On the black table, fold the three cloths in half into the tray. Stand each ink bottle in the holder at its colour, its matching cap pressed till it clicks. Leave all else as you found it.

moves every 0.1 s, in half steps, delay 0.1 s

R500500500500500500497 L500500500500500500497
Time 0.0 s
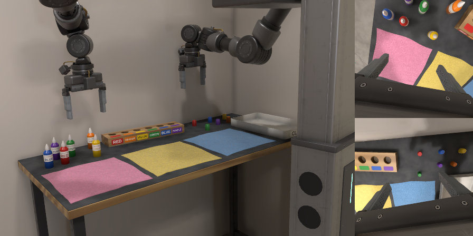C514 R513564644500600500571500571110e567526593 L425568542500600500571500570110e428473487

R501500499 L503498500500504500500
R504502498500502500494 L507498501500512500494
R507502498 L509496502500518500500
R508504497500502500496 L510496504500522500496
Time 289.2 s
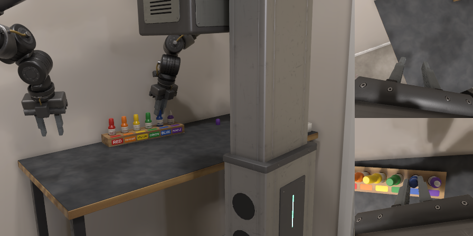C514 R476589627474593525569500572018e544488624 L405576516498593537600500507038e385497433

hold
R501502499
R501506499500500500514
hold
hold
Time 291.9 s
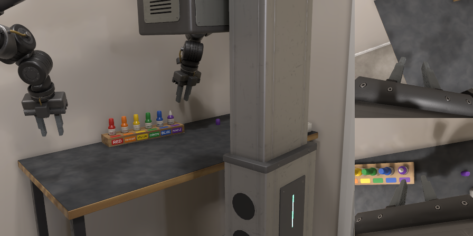C514 R502577634478594527577500564032e569479629 L405576516498593537600500507038e385496433

R562516535500512500500e549498496
R565518535500514500500e552496496
R567518534499514499500
R565518535499512499500
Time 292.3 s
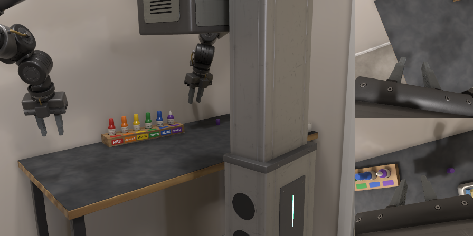C514 R515581641480594529582500557032e580479628 L405576516498593537600500507038e385496433

R564520534500512500500
R561524534500512500500
R557524530500510500500
R549524529500508500500
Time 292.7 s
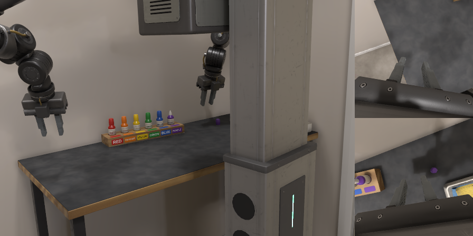C514 R529585648483594530587500549032e589480626 L405576516498593537600500507038e385497433

R542526525500506500500
R534530523500504500500
R526534519500502500500e500510497
R515538519
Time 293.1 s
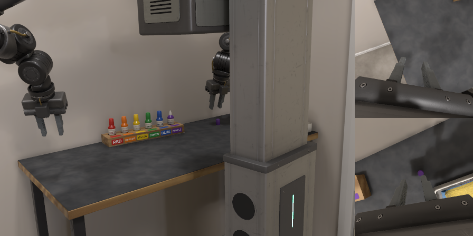C514 R538591653485594531589500545032e594482625 L405576516498593537600500507038e385497433

R509542519
R503544514
R499540510
R497536506
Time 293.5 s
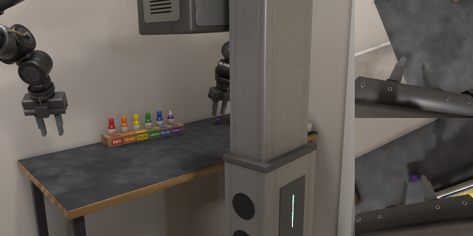C514 R540600657485594530589500545032e591487624 L405576516498593537600500507038e385496433

R499532504
R497528503
R499520501
R499512501
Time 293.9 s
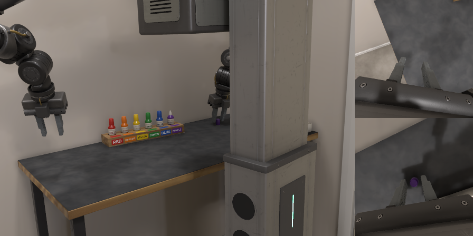C514 R540607658485594530589500545032e587492624 L405576516498593537600500507038e385496433

R500504500
hold
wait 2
R500500500500500500468
hold
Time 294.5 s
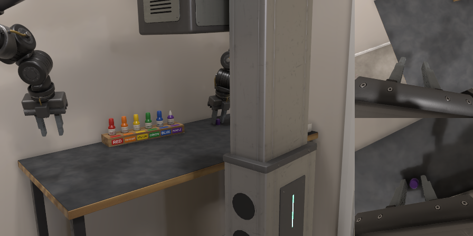C514 R540608658485594531589500545032e586493623 L405576516498593537600500507038e385496433

hold
hold
hold
hold
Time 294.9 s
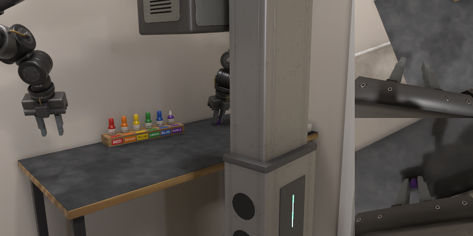C514 R540608658485594531589500545018e586493623 L405576516498593537600500507038e385496433

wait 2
R500486500
R500472500
R500462500e512470508
R499458499
